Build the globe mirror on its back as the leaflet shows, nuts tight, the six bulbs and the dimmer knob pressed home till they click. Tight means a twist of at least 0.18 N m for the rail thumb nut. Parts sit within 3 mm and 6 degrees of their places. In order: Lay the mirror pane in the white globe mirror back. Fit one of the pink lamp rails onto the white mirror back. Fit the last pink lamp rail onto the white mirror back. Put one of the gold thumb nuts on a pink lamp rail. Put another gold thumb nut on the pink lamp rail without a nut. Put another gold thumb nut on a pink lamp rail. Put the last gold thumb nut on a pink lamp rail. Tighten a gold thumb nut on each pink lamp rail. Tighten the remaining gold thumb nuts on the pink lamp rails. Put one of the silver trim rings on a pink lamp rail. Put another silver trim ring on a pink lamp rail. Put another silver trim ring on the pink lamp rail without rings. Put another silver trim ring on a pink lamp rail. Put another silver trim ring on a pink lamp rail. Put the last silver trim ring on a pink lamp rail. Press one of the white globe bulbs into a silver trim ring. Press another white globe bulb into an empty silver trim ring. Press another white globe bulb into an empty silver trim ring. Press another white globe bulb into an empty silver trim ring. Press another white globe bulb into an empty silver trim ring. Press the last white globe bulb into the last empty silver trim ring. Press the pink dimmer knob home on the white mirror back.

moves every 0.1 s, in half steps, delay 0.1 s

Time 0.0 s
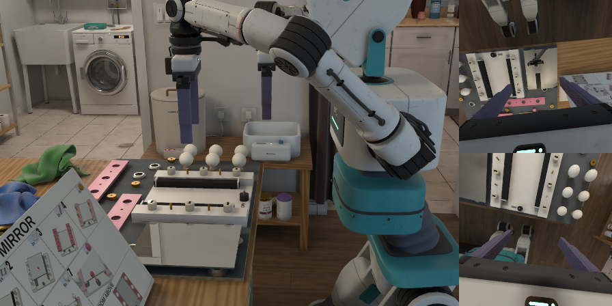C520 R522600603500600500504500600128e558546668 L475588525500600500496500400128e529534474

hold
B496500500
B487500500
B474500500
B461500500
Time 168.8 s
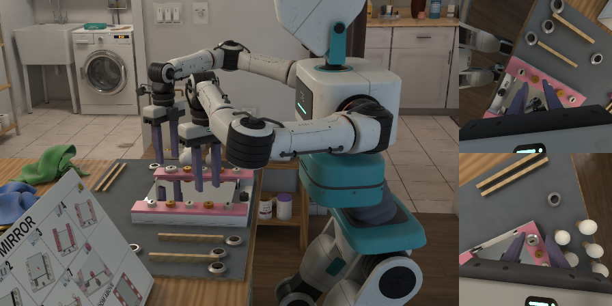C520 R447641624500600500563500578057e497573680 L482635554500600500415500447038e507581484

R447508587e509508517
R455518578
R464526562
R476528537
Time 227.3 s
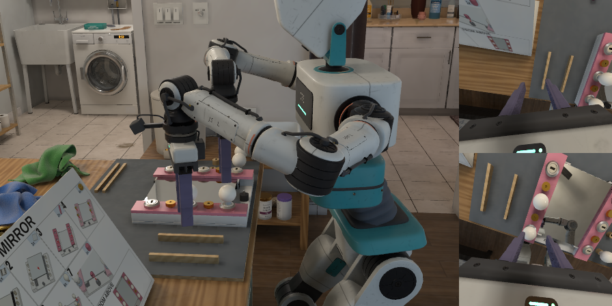C520 R493628559500600500490500600057e491565632 L473626495500600500479500598054e534582457

R468502604500508500500
R469508607503508499500
R468510608503510499500
R468510608501510498500e521510600
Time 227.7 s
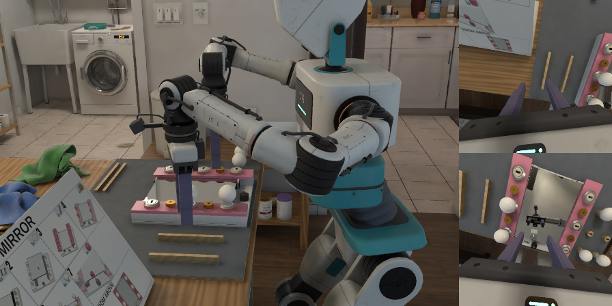C520 R486629582500600500496500600062e490566654 L473626495500600500479500598054e534582457

R468508608500510500500
R469506607502510501500
R469508607503510499500
R466508607503510499500
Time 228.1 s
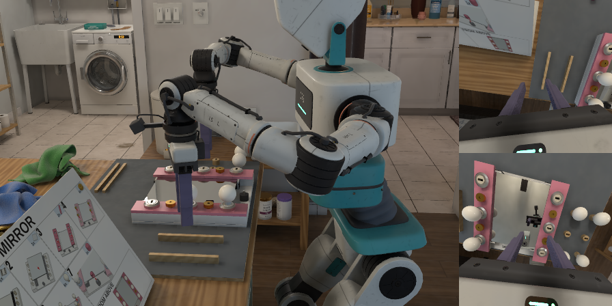C520 R479630606500600499504501600062e496569677 L473626495500600500479500598054e534582457

R466508607502510501500
R468508608502510501500e549516567
R469508607500510500500e549512558
R467506606500508500500e547512550
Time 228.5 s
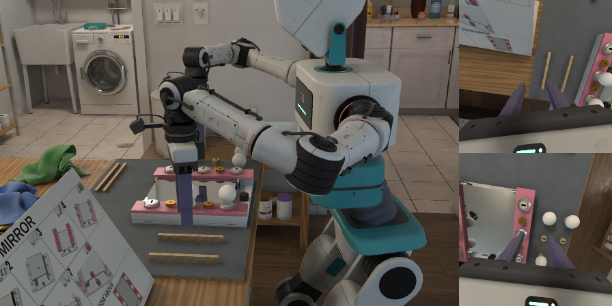C520 R471632630500600500511501599062e506574693 L473626495500600500479500598054e534582457

R467508606502506501500
R471514599503504499500
R474520585
R482526555502502501500
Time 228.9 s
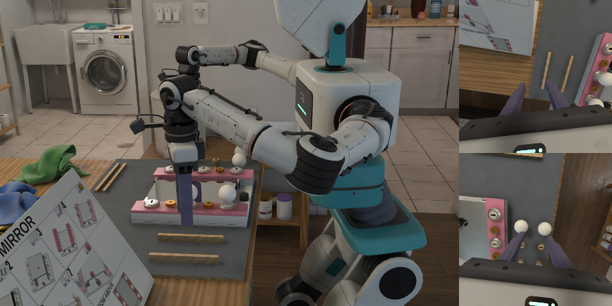C520 R464635652500600499515500599062e516577704 L473626495500600500479500598054e534582457

R492526526
R498520508
R497512501
hold
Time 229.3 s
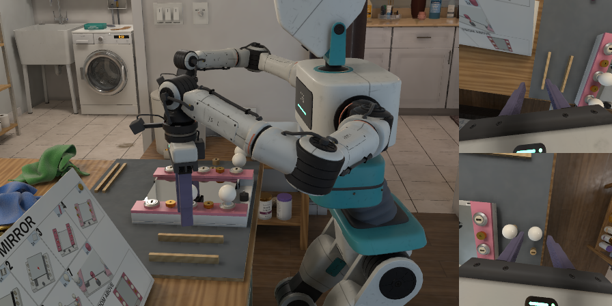C520 R463639658500600500516500599062e519580706 L473626495500600500479500598054e534582457

hold
hold
R501514498
R501532498
R502546501
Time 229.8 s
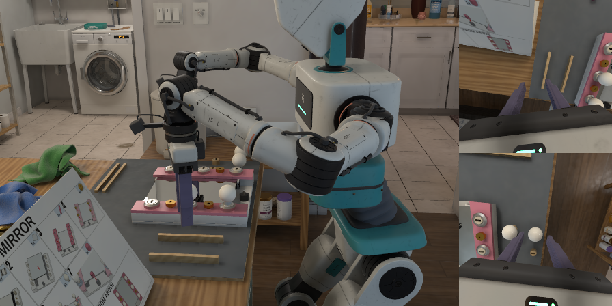C520 R462641657500600500516500599062e519580706 L473626495500600500479500598054e534582457

R501548498
R501538498
R501522498
hold
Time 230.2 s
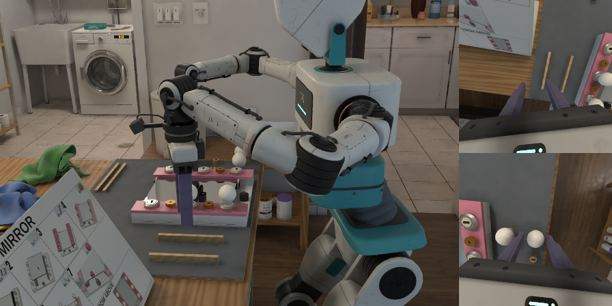C520 R463650657500600500516500599062e519584707 L473626495500600500479500598054e534582457

hold
R499500502500500500472
hold
R500500500
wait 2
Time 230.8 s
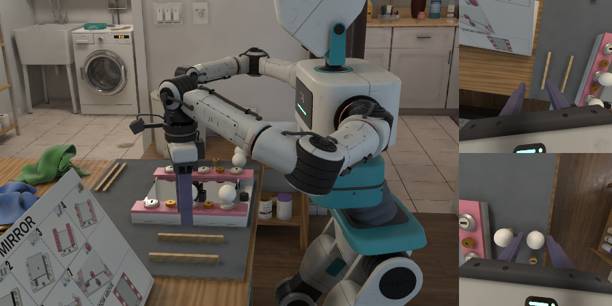C520 R463651657500600500516500599062e519584707 L473626495500600500479500598054e534582457

hold
R500498500
R500484500
R498466499e499480497
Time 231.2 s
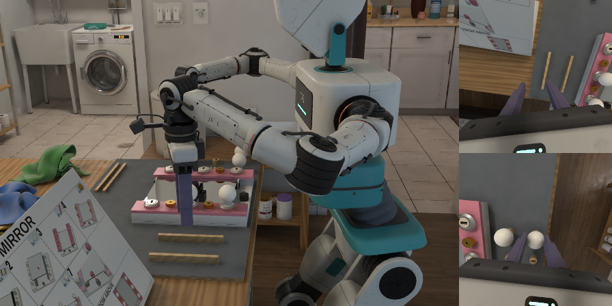C520 R463651657500600500516500599043e519584707 L473626495500600500479500598054e534582457

R499436497e499474497
R500416493e492472491
R493422473
R485442450
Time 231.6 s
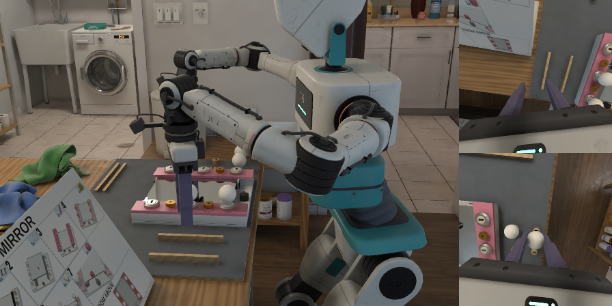C520 R462636656500600500516500599043e519579706 L473626495500600500479500598054e534582457

R476468422
R471490402
R469500394
R469504394
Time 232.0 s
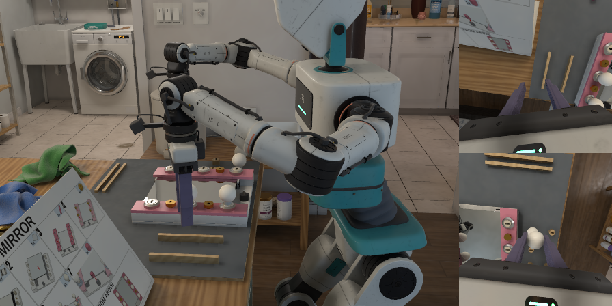C520 R457630638500600501516499599043e508574695 L473626495500600500479500598054e534582457

R471514402e453492429
R475524419
R485530450
R493530480
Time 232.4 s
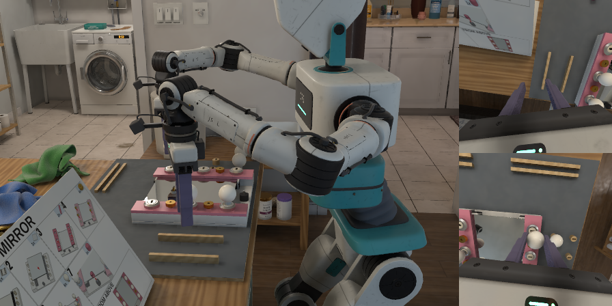C520 R451634618500600501516499599043e497573679 L473626495500600500479500598054e534582457

R498522496
R500512500
hold
hold
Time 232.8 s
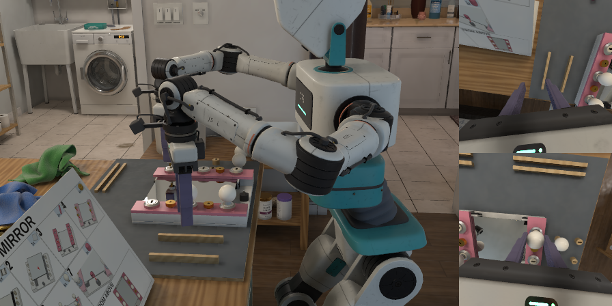C520 R451638617500600500516500599043e495575677 L473626495500600500479500598054e534582457

hold
R501502503
R501504503
R500508500
R500510500
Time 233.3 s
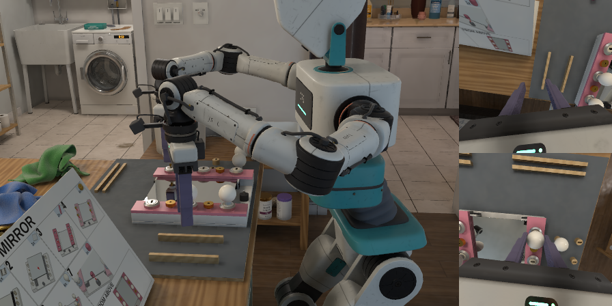C520 R451639617500600500516500599043e495576677 L473626495500600500479500598054e534582457

R500510500
R500510500
R500510500
R500510500
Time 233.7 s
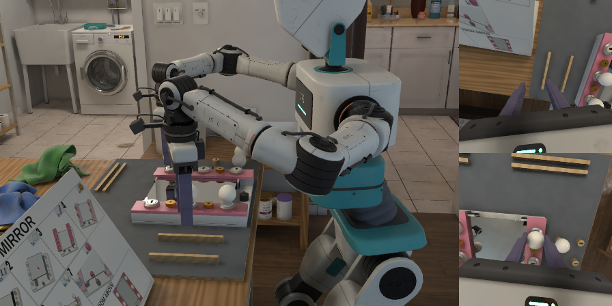C520 R451641617500600500516500599043e495577677 L473626495500600500479500598054e534582457

R499510502
R499510502
R500512500
R500516500
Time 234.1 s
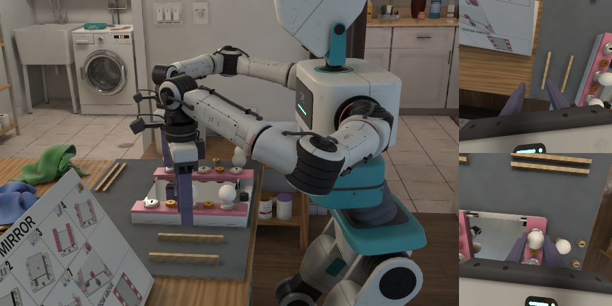C520 R451642617500600500516500599043e495577678 L473626495500600500479500598054e534582457

R500520500
R500526500
R499530502
R499534502
R501536503
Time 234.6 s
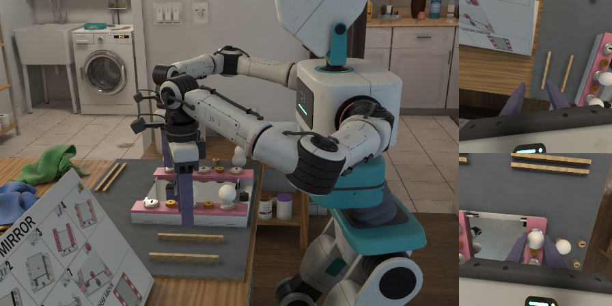C520 R451642617499600500516500599043e495578678 L474625495499600500479500598054e534582457

hold
hold
R499524502
R499516502
R499508502
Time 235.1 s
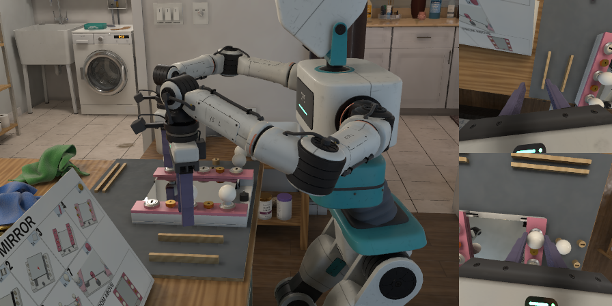C520 R451643617499600500516500599043e495578678 L474626495499600500479500598054e534582457

R499502502501500498514
hold
R499502502500500500500
hold
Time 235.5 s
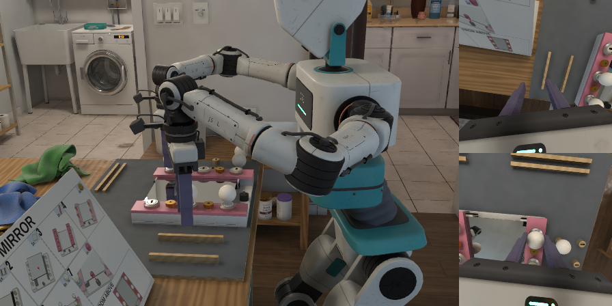C520 R451643617500600500516500599046e495578678 L473626495500600500479500598054e534582457

hold
hold
R501484498
R500466500
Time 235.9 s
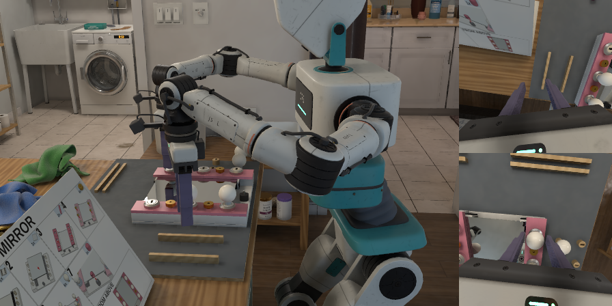C520 R451643617500600500516500599057e495578678 L473626495500600500479500598054e534582457

R500442500
R500426500
R501436498
R500460500
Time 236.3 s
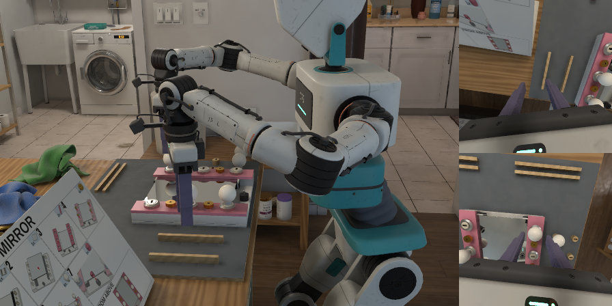C520 R451629617499600500516500599057e496573677 L473626495500600500479500598054e534582457

R500480500
hold
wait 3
B500500499
B500500492
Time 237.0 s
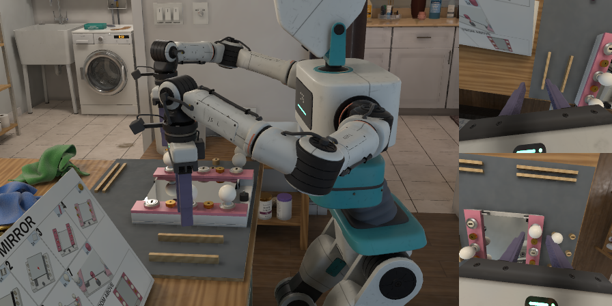C520 R451625617500600500516500599057e496571676 L473626495500600500479500598054e534582457

B500500478
L498500503 B500500462
R500502504 B500500449
B500500439
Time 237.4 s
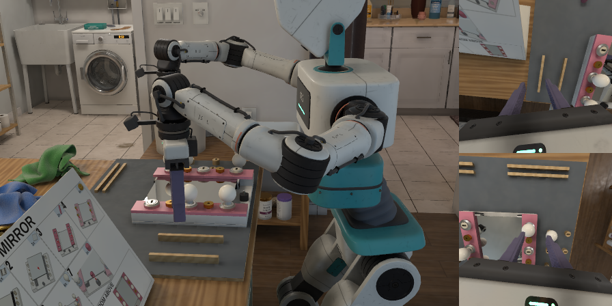C520 R453625625500600500522500597057e502571681 L468626502500600500485499599054e526582460

R501500503 B500500433
L499500502 B500500431
B500500434
L500500500 B500500440
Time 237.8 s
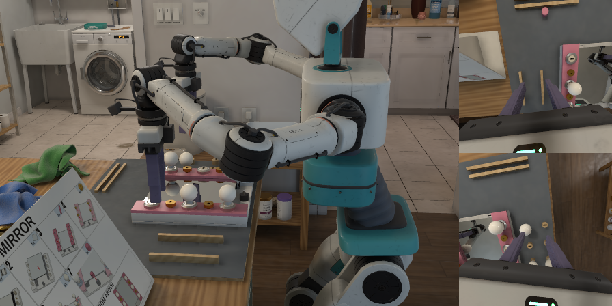C520 R464626650500600500541500591057e523571696 L454626527500600500505500600054e502582474

L501500498500500500500 B500500449
B500500462
R499500497 L499500497 B500500478
hold
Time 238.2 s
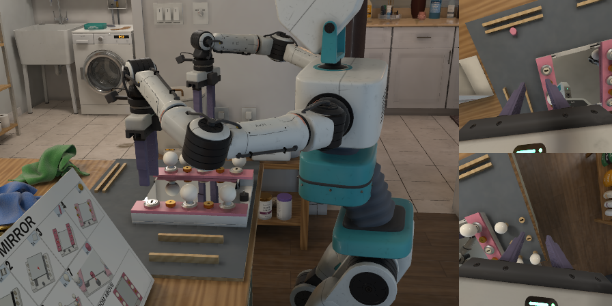C520 R476626668500600500555500583057e542571703 L446626548500600500521500598054e485582488

R498500496 L500500496
hold
hold
hold
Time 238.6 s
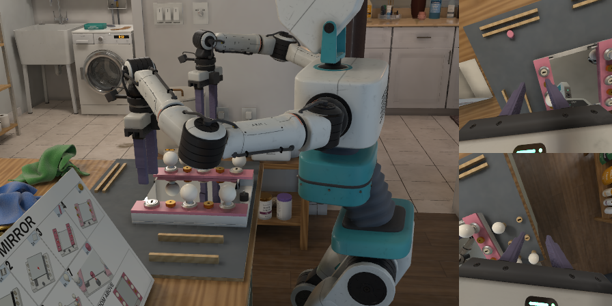C520 R477626669500600500556500583057e542571703 L446626549500600500522500597054e484582489

R509502489500500500505 L500500500
R517506475
R532510456
R546516436
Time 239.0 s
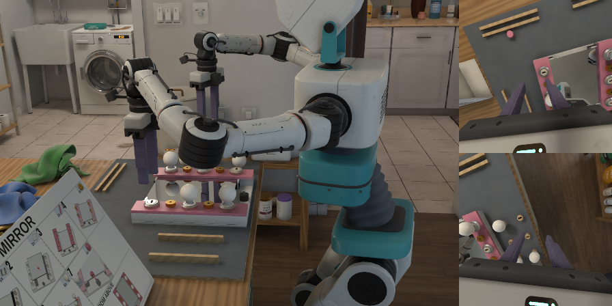C520 R479626666500600500556500583057e543571704 L446626549500600500522500597054e484582489

R556518424
R559518418
R560520419
R559522421e485498487
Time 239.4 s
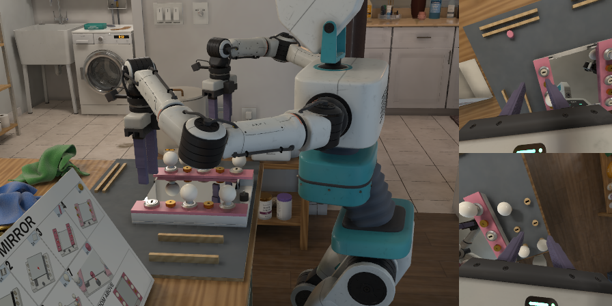C520 R490630651499600501556500583062e543571704 L446626549500600500522500597054e484582489

R552526430e482496483
R540528442
R524528466
R511524485
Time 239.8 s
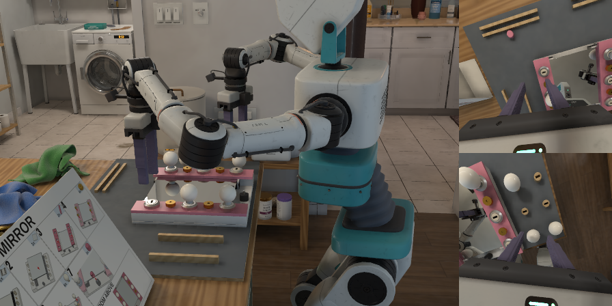C520 R501636635499600501556500583062e539571700 L446626549500600500522500597054e484582489

R502516497
R500510500
hold
hold
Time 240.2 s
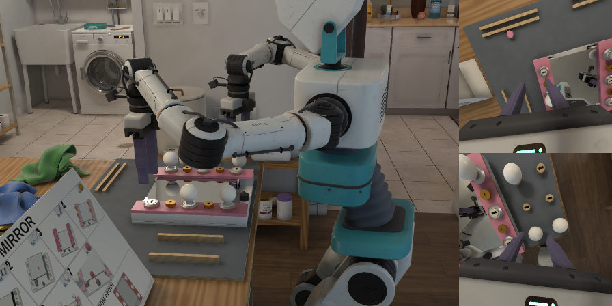C520 R503639633500600500556500583062e538573700 L446626549500600500522500597054e484582489

R500500500
hold
R500502500
R500514500
R500530500
R500544500
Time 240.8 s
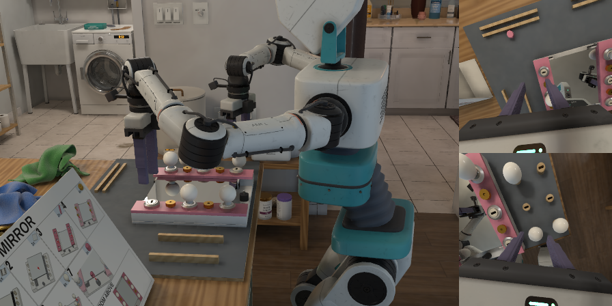C520 R503641633500600500556500583062e538574700 L446626549500600500522500597054e484582489

R500550500
R500536500
R500520500
R500508500
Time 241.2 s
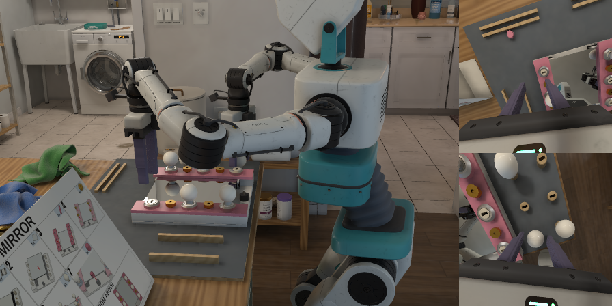C520 R503650634500600500556500583062e537578700 L446626549500600500522500597054e484582489

hold
hold
R500500500500500500472
hold
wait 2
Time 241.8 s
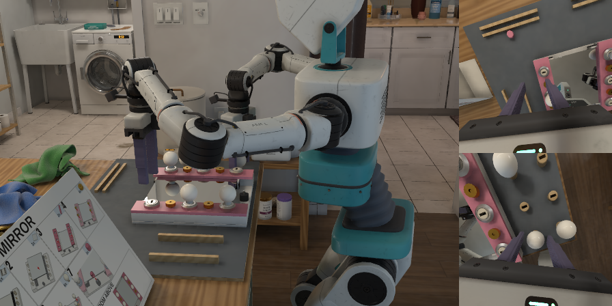C520 R503651634500600500556500583062e537579700 L446626549500600500522500597054e484582489

hold
hold
R500492500
R500478500
R499456497
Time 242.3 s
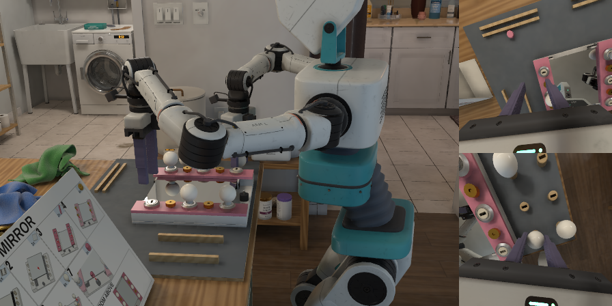C520 R503651634500600500556500583043e537579700 L446626549500600500522500597054e484582489

R497434489
R497432466e484458475
R495446437e464460450
R492468422e455472437
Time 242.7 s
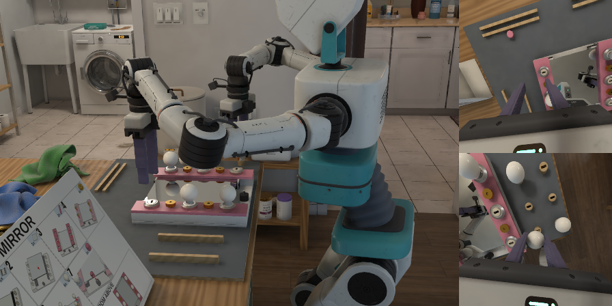C520 R503638630500600500556500583043e536572698 L446625549500600500522500597054e484582489

R491488416
R492506433
R496518463
R498520487
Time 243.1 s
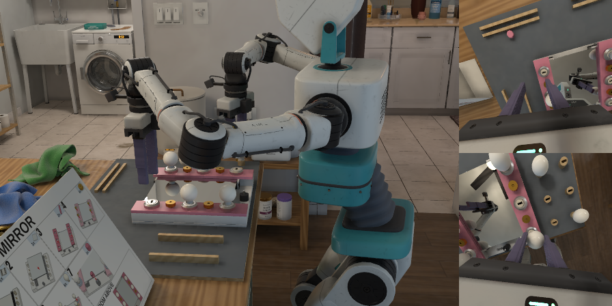C520 R501635613500600501556499583043e526568684 L446626549500600500522500597054e484582489

R499514497
R500508500
hold
hold
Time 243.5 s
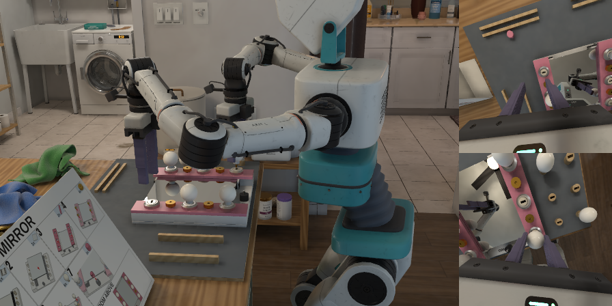C520 R501638612500600500556500583043e525570683 L446626549500600500522500597054e484582489

hold
R500500500
R500504500
R499508502
R499510502
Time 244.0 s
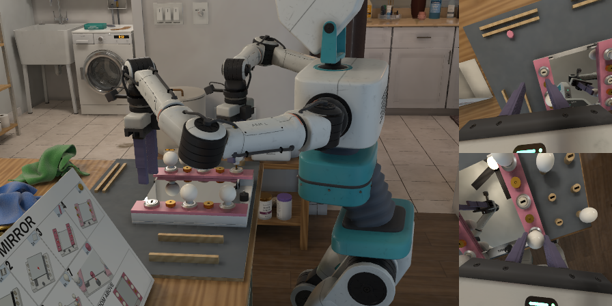C520 R501639612500600500556500583043e525570683 L446626549500600500522500597054e484582489

R500510500
R500510500
R500510500
R500510500
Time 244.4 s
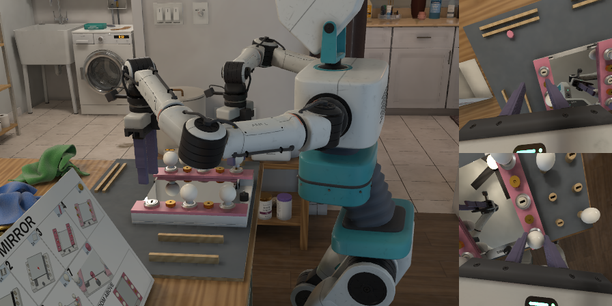C520 R501641612500600500556500583043e525571683 L446626549500600500522500597054e484582489

R500510500
R500510500
R500512500
R500516500
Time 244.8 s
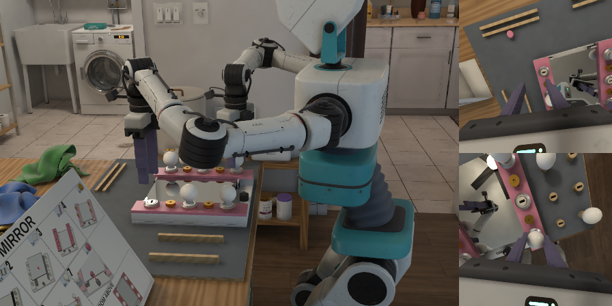C520 R501642612499600500556500583043e525572683 L446625549500600500522500597054e484582489

R500520500
R500524500
R502530501
R502534501
R499534502
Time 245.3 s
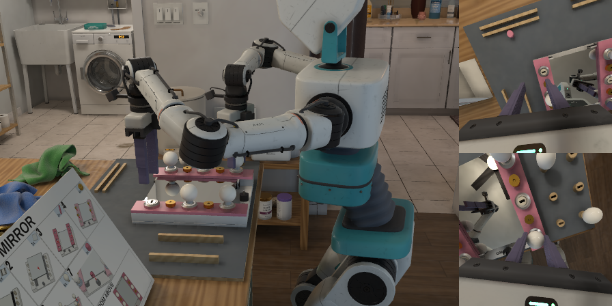C520 R501642612499600500556500583043e525572683 L446625549500600500522500597054e484582489

hold
R497502501500500500500
hold
hold
hold
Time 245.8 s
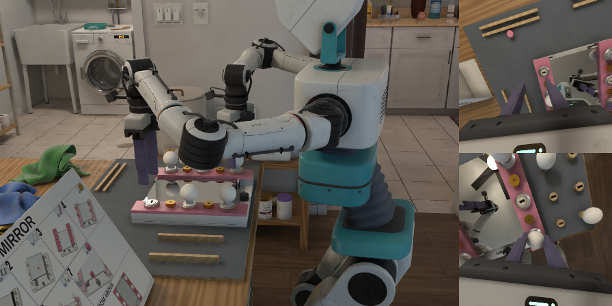C520 R501642612499600500556500583043e525572683 L446626549500600500522500597054e484582489

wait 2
R500500500
hold
L500502500
hold
R500500500500500500514
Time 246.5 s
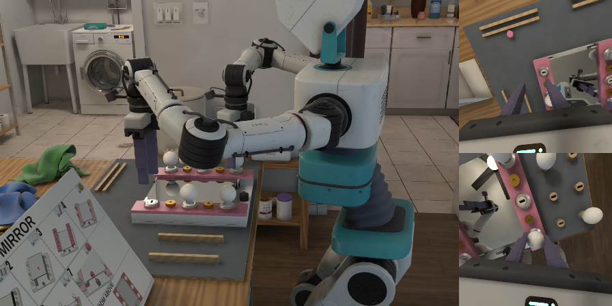C520 R501642612499600500556500583043e525572683 L446626549500600500522500597054e484582489

hold
hold
hold
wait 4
R500486500499500497500
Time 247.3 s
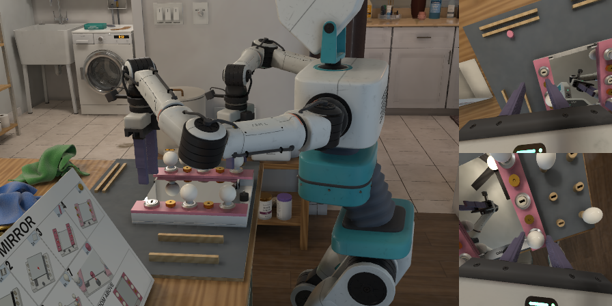C520 R501642612499600500556500583057e525572683 L446626549500600500522500597054e484582489

R499468502
R499444506
R500428512500500500505
R503438532
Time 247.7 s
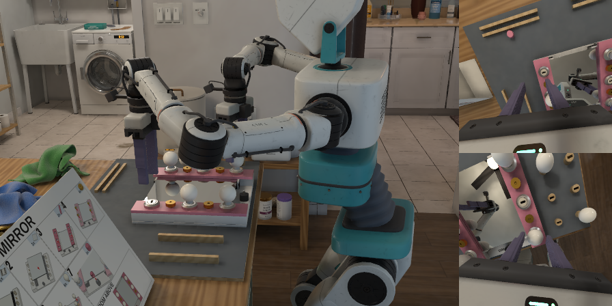C520 R501635612500600500556500583057e526569683 L446626549500600500522500597054e484582489

R507464557
R509496584
R512518599
R512528604501500498500
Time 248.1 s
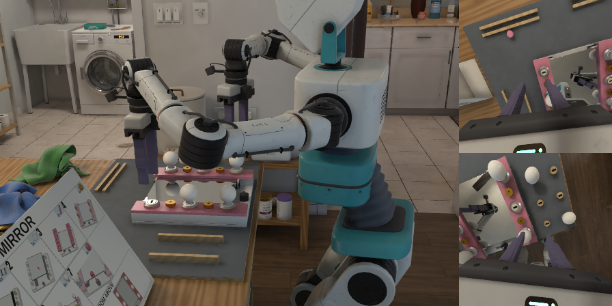C520 R502627624500600500556500583057e533567692 L446626549500600500522500597054e484582489

R510528603501500498500e566524566
R511530594e563522555
R510534579501500498500e554522543
R506534550
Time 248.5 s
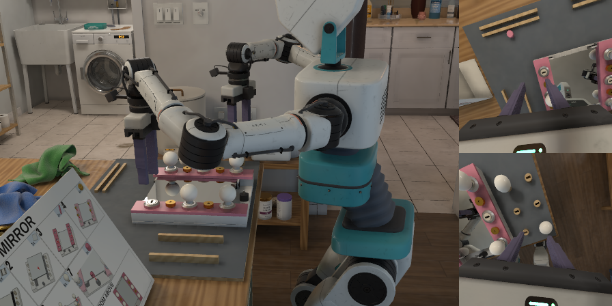C520 R504633646500600499556500583062e547573708 L446626549500600500522500597054e484582489

R500528523
R500518507
R502510501
R500504500
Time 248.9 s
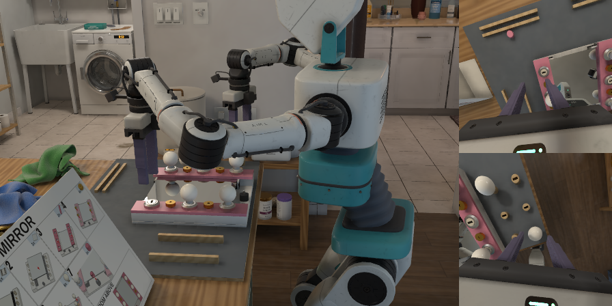C520 R505639653501600500556500583062e552577711 L446626549500600500522500597054e484582489

hold
hold
hold
R501516498
R501532498
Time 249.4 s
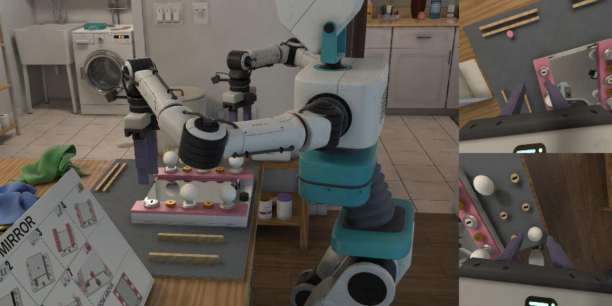C520 R505640653501600500556500583062e552577711 L446626549500600500522500597054e484582489

R499544497501500503500
R499548497
R500536500
R500520500
